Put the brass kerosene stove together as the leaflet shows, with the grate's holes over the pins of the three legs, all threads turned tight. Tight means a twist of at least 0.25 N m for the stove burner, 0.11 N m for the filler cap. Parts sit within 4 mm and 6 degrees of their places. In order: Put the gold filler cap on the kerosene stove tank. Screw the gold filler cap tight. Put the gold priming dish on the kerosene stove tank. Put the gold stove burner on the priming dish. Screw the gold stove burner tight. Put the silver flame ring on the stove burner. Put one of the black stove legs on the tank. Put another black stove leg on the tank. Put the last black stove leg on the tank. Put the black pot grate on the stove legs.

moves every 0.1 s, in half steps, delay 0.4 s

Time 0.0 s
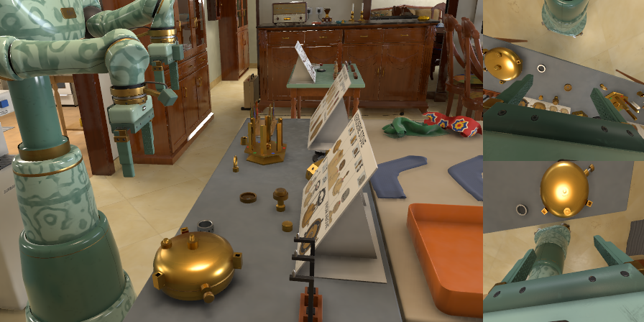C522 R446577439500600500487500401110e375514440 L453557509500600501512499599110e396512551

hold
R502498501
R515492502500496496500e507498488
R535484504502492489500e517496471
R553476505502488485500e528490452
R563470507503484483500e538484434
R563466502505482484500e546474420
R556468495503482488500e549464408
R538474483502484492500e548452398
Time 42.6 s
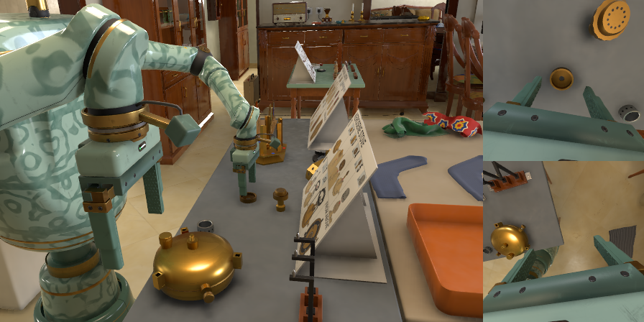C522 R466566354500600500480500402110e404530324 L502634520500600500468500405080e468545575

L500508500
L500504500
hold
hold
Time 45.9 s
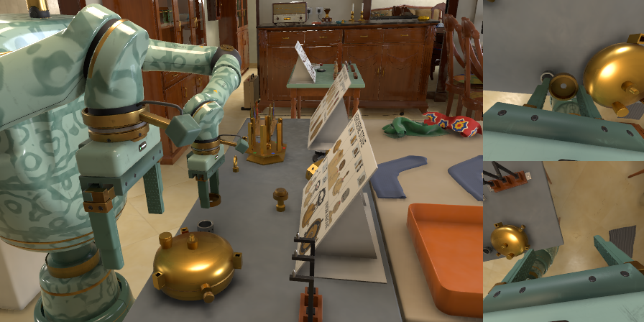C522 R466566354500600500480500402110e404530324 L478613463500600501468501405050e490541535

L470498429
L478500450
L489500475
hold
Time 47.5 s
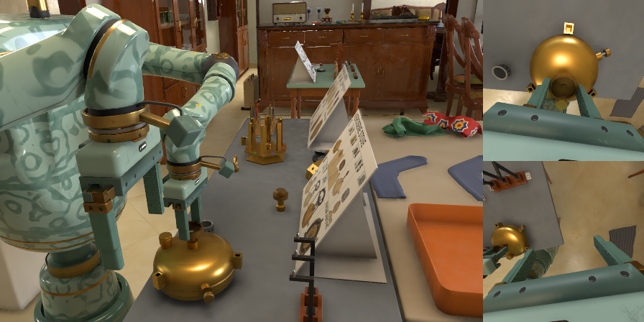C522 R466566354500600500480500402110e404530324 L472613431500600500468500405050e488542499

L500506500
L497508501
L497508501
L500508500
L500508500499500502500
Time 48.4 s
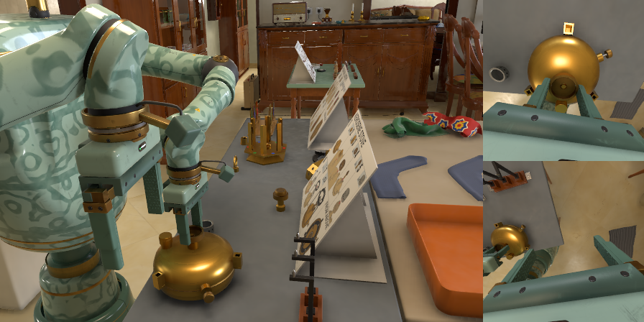C522 R466566354500600500480500402110e404530324 L472615431500600500468500405050e488543499

L500508500
L499512502
L500500500
hold
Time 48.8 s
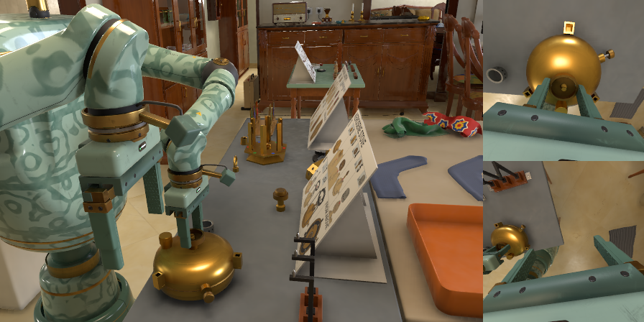C522 R466566354500600500480500402110e404530324 L472617431500600500468500405050e487545499

hold
hold
hold
hold
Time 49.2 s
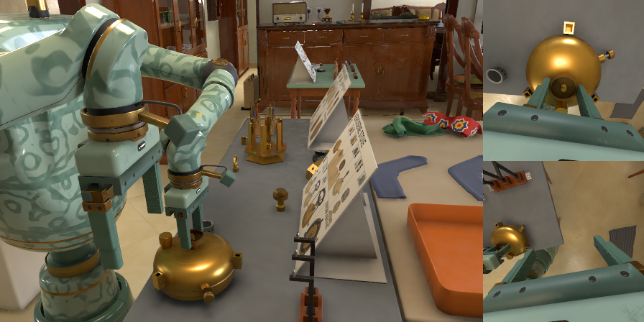C522 R466566354500600500480500402110e404530324 L472617431500600500468500405050e487545499

L499500502500500500520
hold
hold
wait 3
L498494499
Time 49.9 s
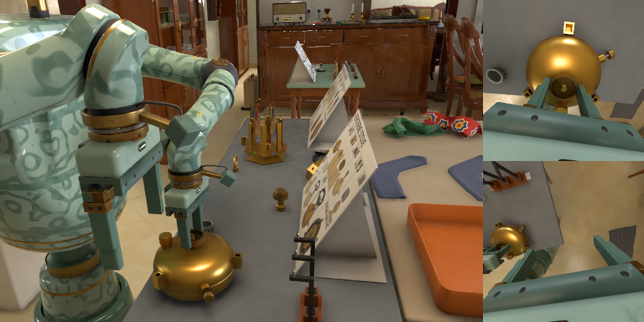C522 R466566354500600500480500402110e404530324 L472617431500600500468500405050e487545499

L499474502
L504454509500496500500
L522456534500470500500
L540470558502442501500
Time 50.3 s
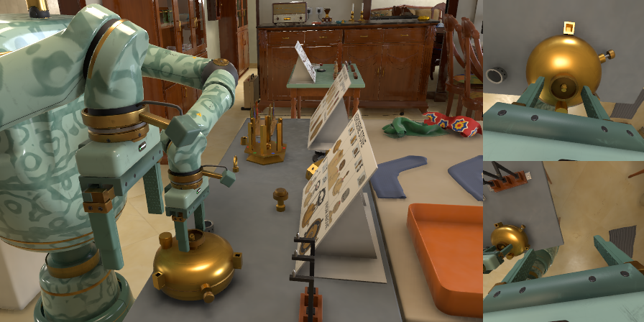C522 R466566354500600500480500402110e404530324 L472617431500600500468500405070e487545499

L553488575502424501500
L558500583502416501500
L558508583500412500500
L557510584500414500500
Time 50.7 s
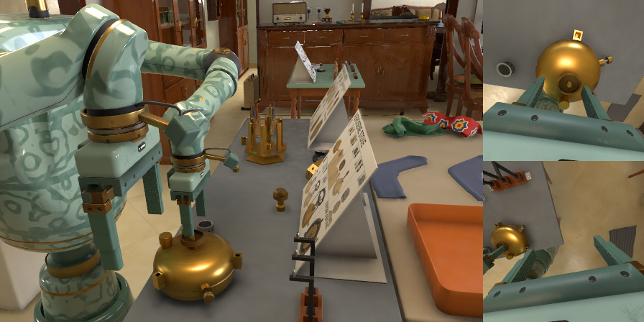C522 R466566354500600500480500402110e404530324 L475609435500600500482500402070e489539503

L557512584500414500500
L558512583502414501500
L560512584502414501500
L558512583500414500500
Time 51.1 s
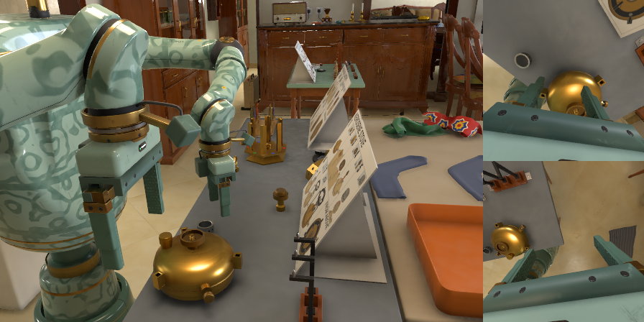C522 R466566354500600500480500402110e404530324 L487610453500600500544500410070e492534519

L558512583501414498500
L558512583500416500500
L557512584500414500500
L557514584500414500500
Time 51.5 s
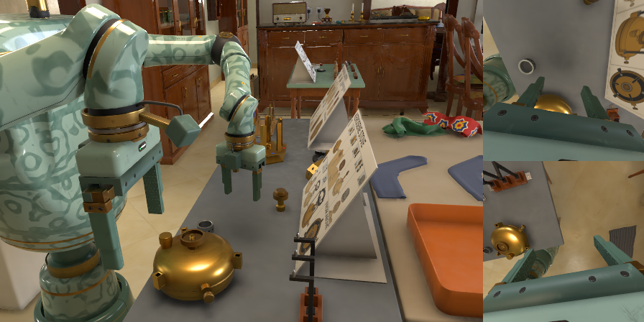C522 R466566354500600500480500402110e404530324 L500612471499600500589501455070e491533536

L557512582500416500500
L554512578500420500500
L546508564501434498500
L533506547501452498500
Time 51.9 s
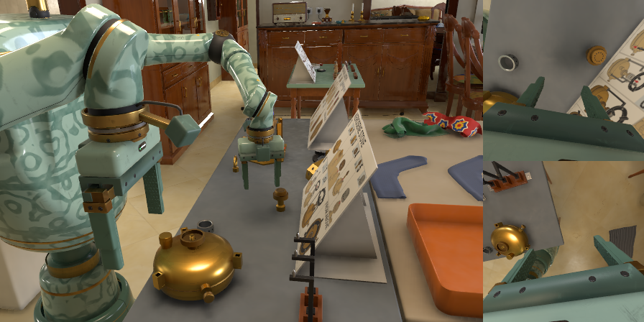C522 R466566354500600500480500402110e404530324 L513615489499600499598501519070e487532548

L517502526500474500500e497494505
hold
hold
hold
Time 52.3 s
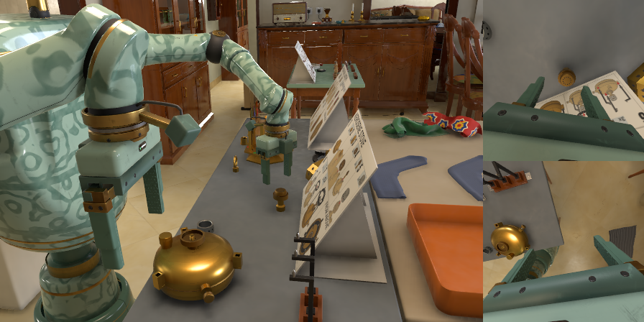C522 R466566354500600500480500402110e404530324 L523618504500600499574501567070e484533555

hold
hold
L500514488
L500530479
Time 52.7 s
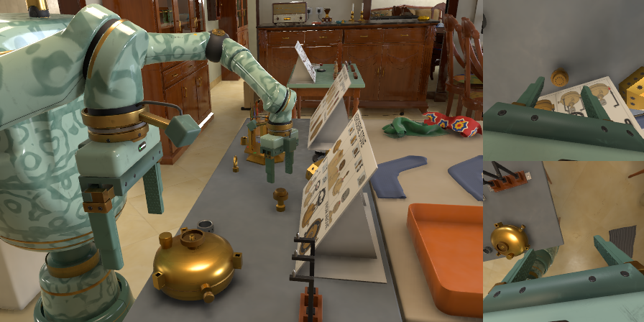C522 R466566354500600500480500402110e404530324 L525618506500600499569501572070e483532556

L500542484503500499500
L501544494
L498540499
L497534501
L500528500
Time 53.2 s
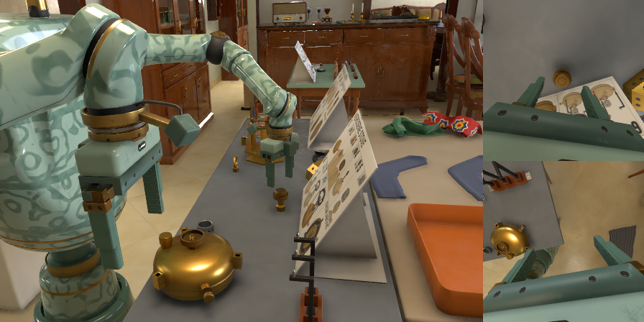C522 R466566354500600500480500402110e404530324 L525621504499600499570501572070e484534554

L500524500
L500514500
hold
hold
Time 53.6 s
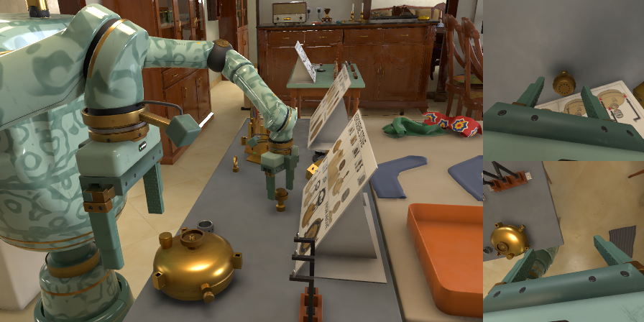C522 R466566354500600500480500402110e404530324 L525630503500600501569500572070e485539551

L497498501500500500460
L499500502500500500460
L500500500500500500460
L500500500500500500490
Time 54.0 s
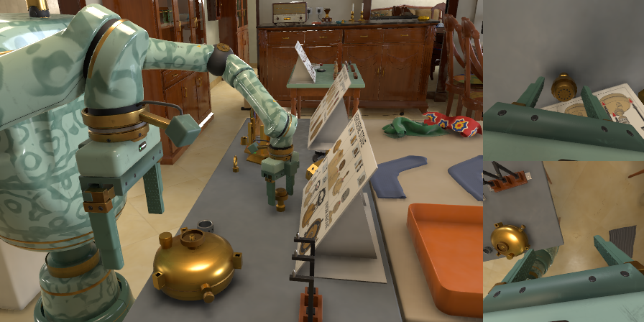C522 R466566354500600500480500402110e404530324 L525634503500600501570500572070e485541550

L500500500500500500490
L500500500500500500490
hold
hold
hold
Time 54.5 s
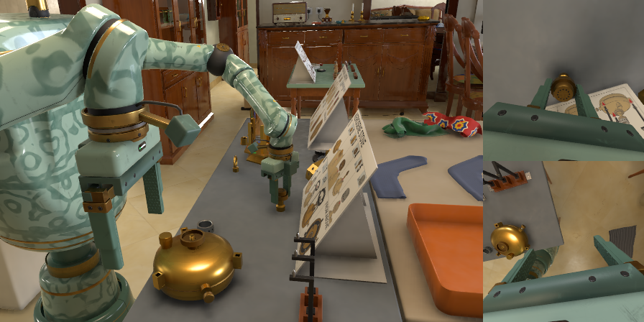C522 R466566354500600500480500402110e404530324 L525633503500600501570500572043e485541550

hold
L500474500
L496448495499500497500
L480436470499494497500
L462438443500486500500e511456485
L447448420499482502500e516458468
L439458409499478502500
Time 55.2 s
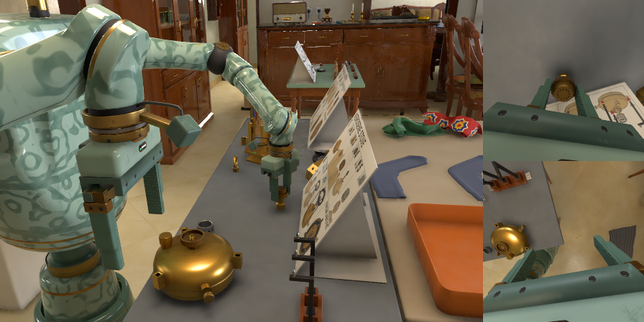C522 R467566354500600500480500402110e404530324 L525630503500600500569500572043e485540550

L435462404500478500500
L435462404500478500500
L435462404499478502500
L436462407499478502500
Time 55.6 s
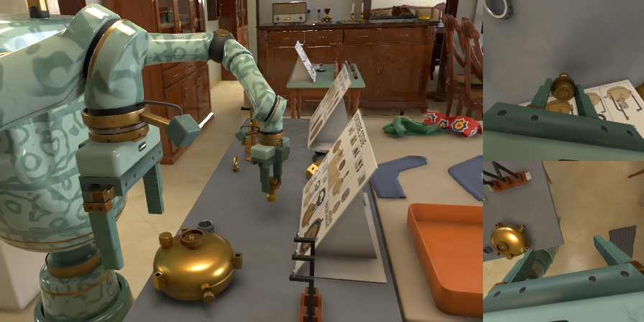C522 R466566354500600500480500402110e404530324 L516618490501600500562500579043e487531548

L436462407498478499500
L437460405498478499500
L435462404499478502500
L435466404499478502500
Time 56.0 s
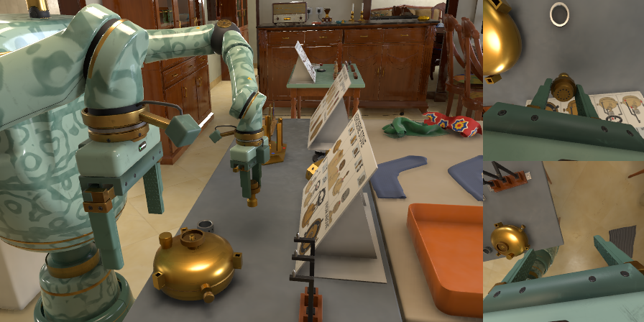C522 R466566354500600500480500402110e404530324 L503610469501600500547499588043e491525535

L438476408500478500500
L441486415498480499500
L453494433498484499500
L467498453497488501500
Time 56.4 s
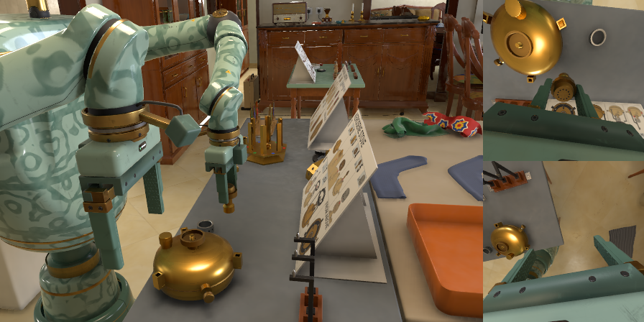C522 R466566354500600500480500402110e404530324 L489603448501600500532499595043e491518516

L484500477
L495500493
L500498500500500500500
hold
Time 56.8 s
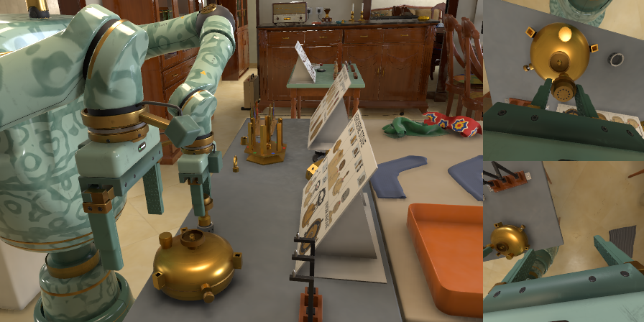C522 R466566354500600500480500402110e404530324 L478600432501600501519499598043e487514497

L496500502
L482504503
L469510505
L475516504
L486518501502500501500
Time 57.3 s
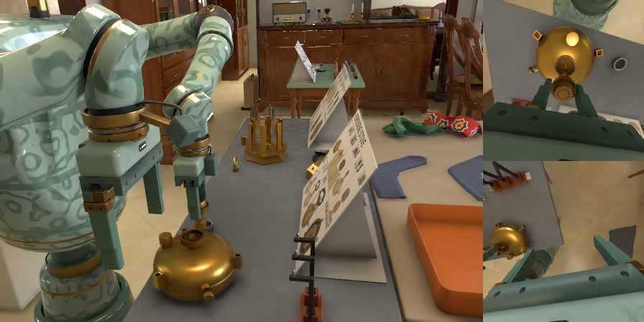C522 R466566354500600500480500402110e404530324 L477600430500600500517500599043e486514494

L495510501
hold
hold
hold
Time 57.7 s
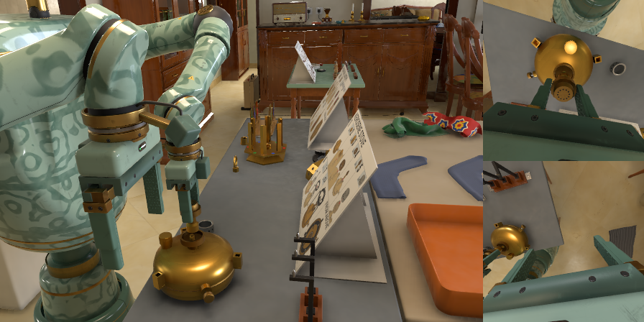C522 R466566354500600500480500402110e404530324 L472603430501600500517500599043e486515493

hold
L500500500
L500504500
L500508500
L500508500497500501500
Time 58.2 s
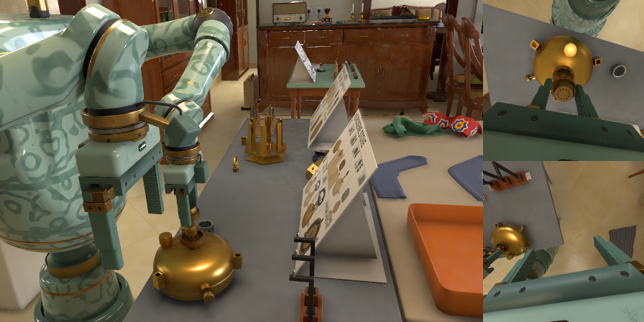C522 R466566354500600500480500402110e404530324 L471604430500600501517499599043e486516492

L500508500
L499508502
L497510501
L498510499
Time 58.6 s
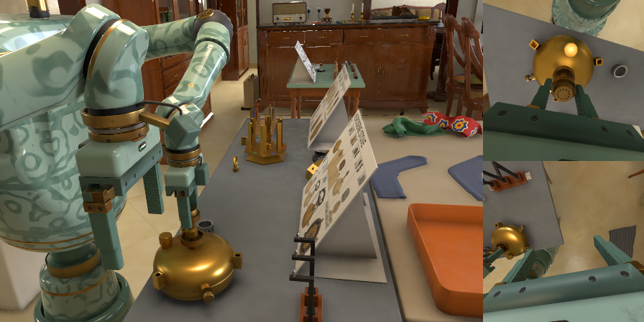C522 R466566354500600500480500402110e404530324 L472606430500600501517499599043e486517492

L500498500
hold
L498498499
hold
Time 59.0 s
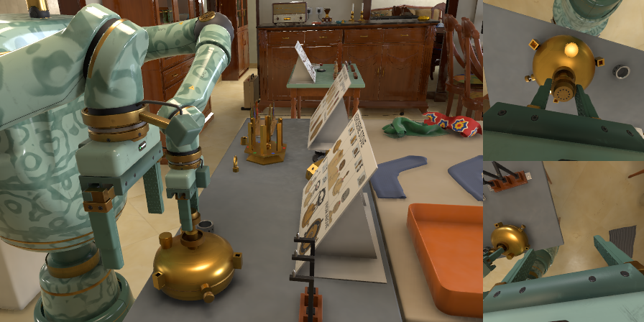C522 R466566354500600500480500402110e404530324 L472607430500600499517501599043e486518492

hold
hold
L497498501500504500500
L497498501500538500500
L498500499500580500500
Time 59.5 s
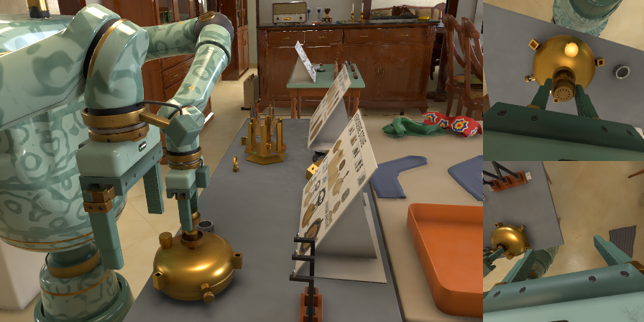C522 R466566354500600500480500402110e404530324 L472607430500600500517500599043e486518492

L497500501500600500500
L497500501500604500500
L497500501501604498500
L497500501501604498500
L497500501501606498500
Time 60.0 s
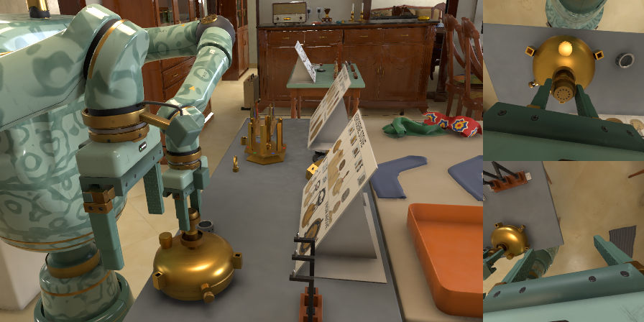C522 R467566354500600500480500402110e404530324 L472607430500600500544500590043e487520494

L499498502501604498500
L499500502501604498500
L500500500501604498500
L500500500501604498500
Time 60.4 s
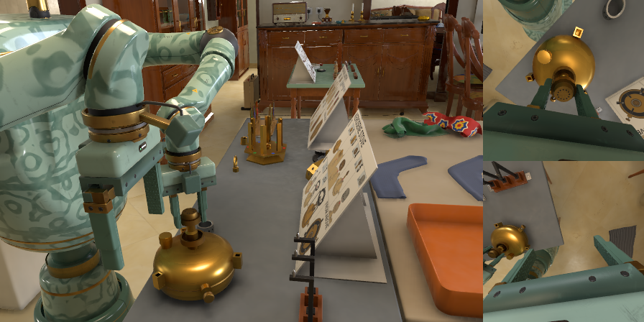C522 R466566354500600500480500402110e404530324 L472607430499600500594501533043e488527496

L500498500500604500500
L500500500500602500500
L500500500500604500500
L500500500500604500500
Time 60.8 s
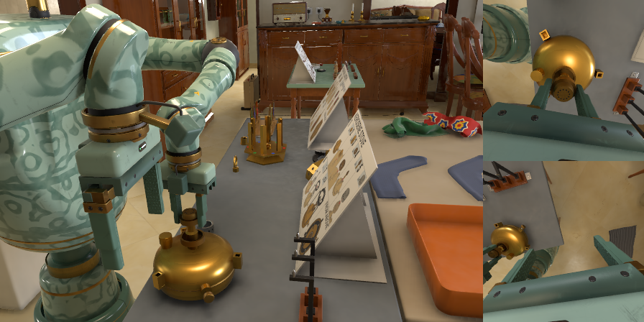C522 R466566354500600500480500402110e404530324 L472607430499600500590501457043e489533498

L500498500500604500500
L500500500500602500500
L499500497500602500500
L499500497500604500500
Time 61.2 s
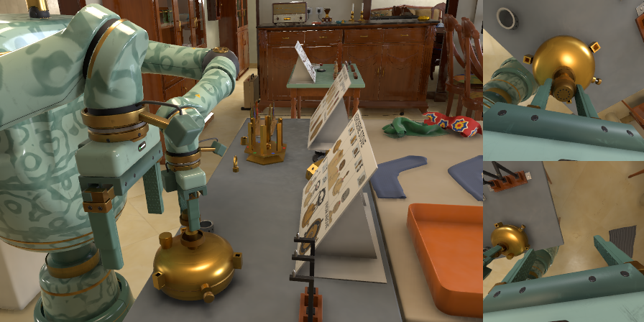C522 R466566354500600500480500402110e404530324 L471607430500600501534501406043e488539499

L499500497500604500500
L499500497500604500500
L499500497500604500500
L499500497500604500500
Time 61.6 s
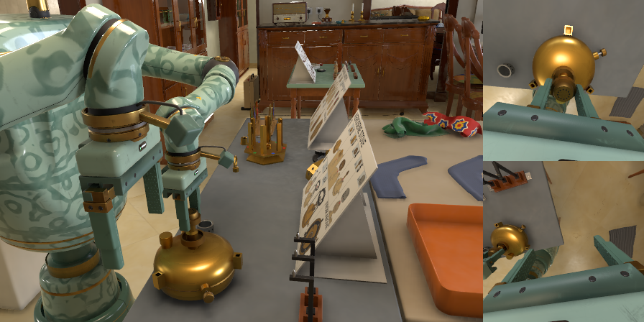C522 R466566354500600500480500402110e404530324 L472607431500600501459501409043e488545500

L498500499499604502500
L498500499499604502500
L498500499499598502514
L497500498500566500500
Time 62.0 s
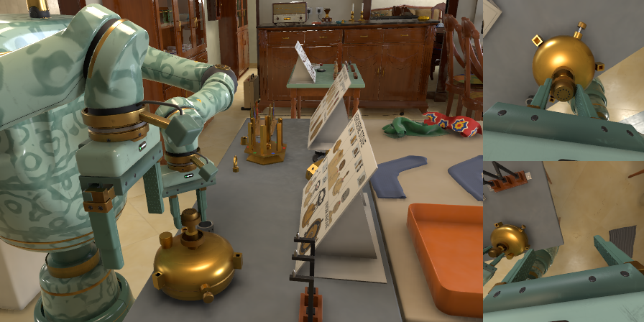C522 R466566354500600500480500402110e404530324 L472607431501600501407501464043e487550500

hold
L500498500
L500496500499494502500
L500496500499460502500
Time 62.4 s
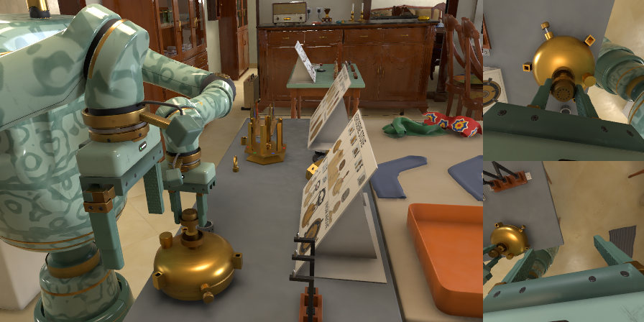C522 R466566354500600500480500402110e404530324 L472607431500600500407500538047e485555501

L499498502498420499500
L499500502500400500500
L500500500500396500500
L500498500500396500500
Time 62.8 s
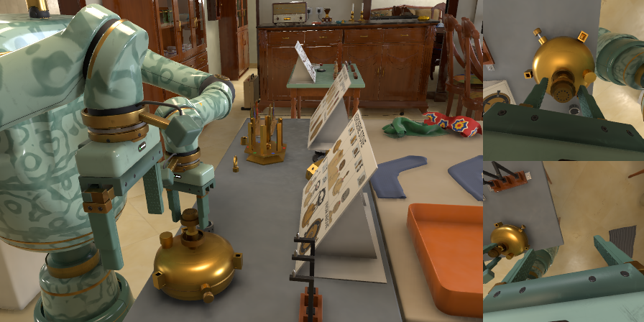C522 R466566354500600500480500402110e404530324 L472607430500600500412500547057e485555501

L499498502500396500500
L497498501500394500500
L497500501498396499500
L500500500498396499500
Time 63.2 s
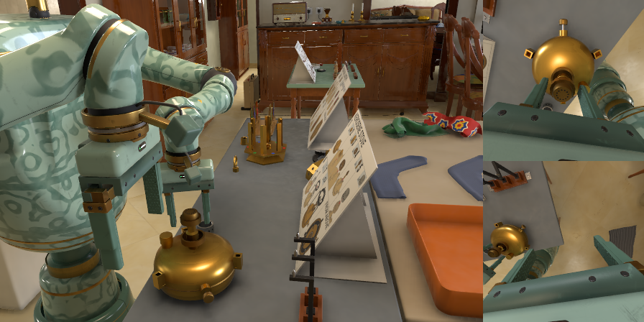C522 R466566354500600500480500402110e404530324 L472607430500600500402500481057e487550500

L500498500499396502500
L500498500499396502500
L499498502500394500500
L499498502500396500500
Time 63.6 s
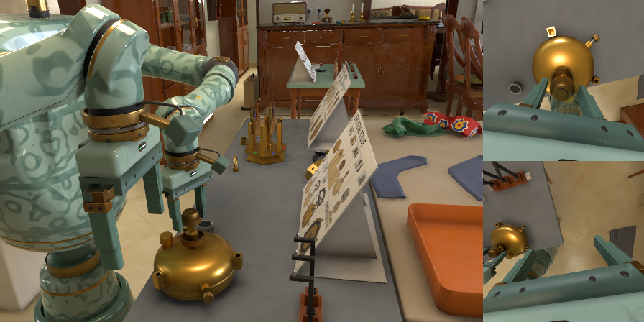C522 R466566354500600500480500402110e404530324 L471607430500600500444501417057e488543499

L497500501500396500500
L500500500500394500500
L500498500500394500500
L500498500499396502500
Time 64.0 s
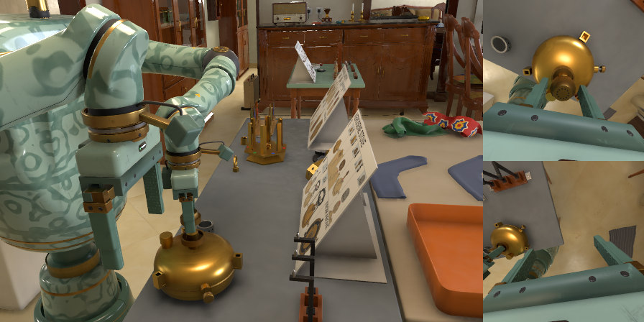C522 R466566354500600500480500402110e404530324 L472607430500600500519500402057e489537499

L499500502499396502500
L499500502500394500500
L499498502500394500500
L500498500500396500500
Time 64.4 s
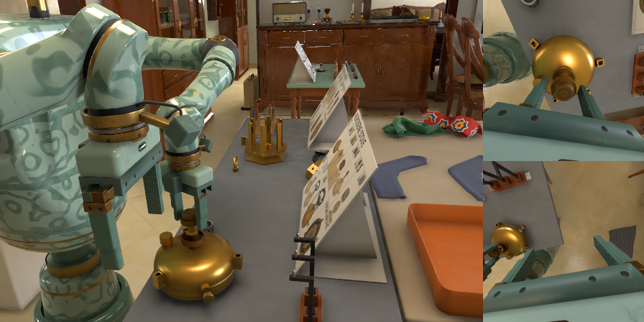C522 R466566354500600500480500402110e404530324 L472607430500600500583500444057e489531497

L500498500500396500500
L500498500500396500500
L499500502498400499460
L499500502498434499460
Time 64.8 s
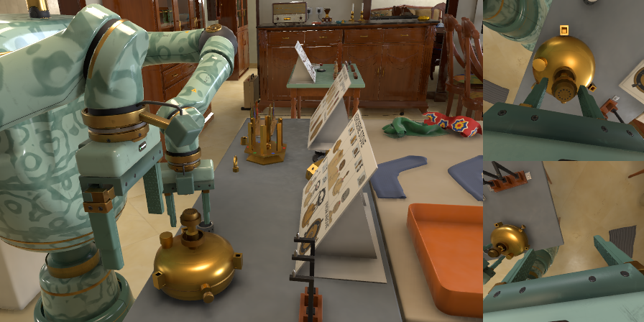C522 R466566354500600500480500402110e404530324 L472607430500600500598500519057e488524495

L499498502500476500460
L498498499499496502490
L498498499500500500490
L498498499500502500490
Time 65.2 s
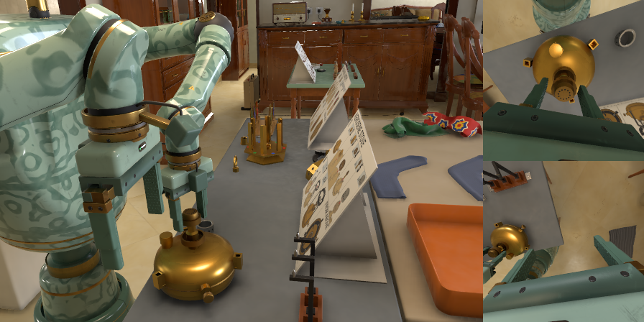C522 R466566354500600500480500402110e404530324 L472607430500600500557500582057e486517492

hold
hold
L498500499
hold
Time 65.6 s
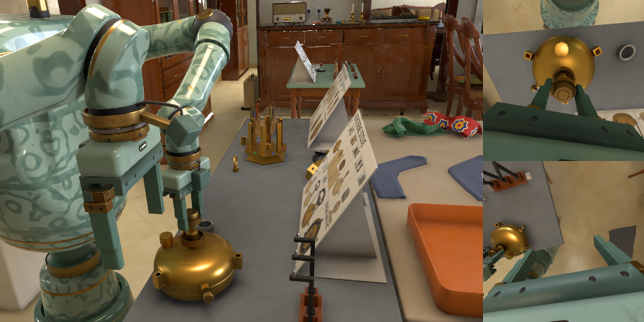C522 R466566354500600500480500402110e404530324 L472607430500600500547500588043e485516491

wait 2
L498500499500504500500
L498500499500540500500
L498500499500580500500
L498500499500602500500
L498500499500606500500
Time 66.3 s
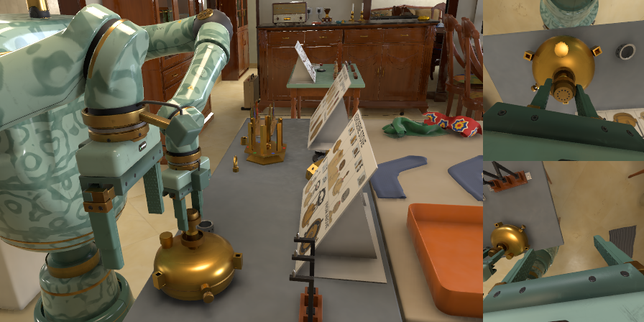C522 R466566354500600500480500402110e404530324 L472607430500600500548500588043e486516492

L498500499500606500500
L498500499502606501500
L498500499502606501500
L498500499500606500500
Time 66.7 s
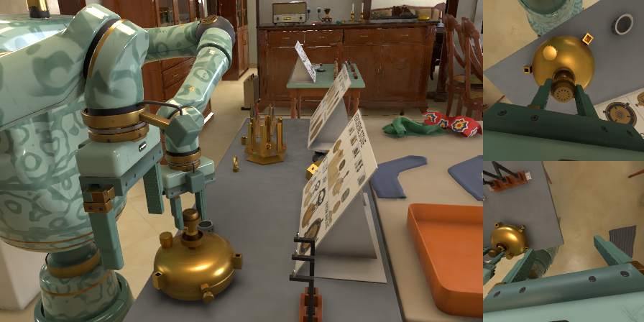C522 R466566354500600500480500402110e404530324 L472607430500600500584500555043e487521494

L498500499500606500500
L498500499500606500500
L498500499500606500500
L498500499500606500500
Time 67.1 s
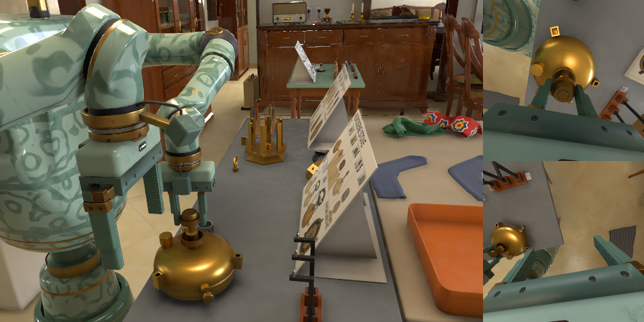C522 R466566354500600500480500402110e404530324 L472607430500600500598500480043e488528496

L498498499500608500500
L497500501500608500500
L497500501500606500500
L497500501500606500500
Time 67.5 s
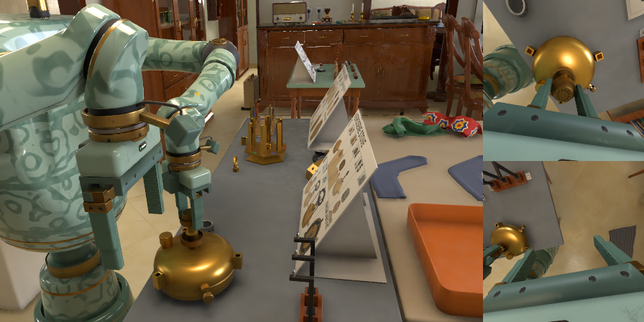C522 R466566354500600500480500402110e404530324 L472607430500600501556501417043e489534498

L496500500500606500500
L497500501500606500500
L497500501500604500500
L497500501500606500500
